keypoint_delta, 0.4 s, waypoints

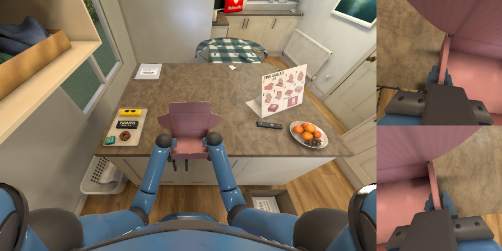R 133 729 442, 6 89 45, 100 -8 2, 21. L -112 726 435, -1 88 47, 100 0 1, 13. Base. Head 0 52. Camera 1663, 0 78 63, 100 0 0

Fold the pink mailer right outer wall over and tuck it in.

R505499500503495506462502505 L500502500487501500513501501 B500500500
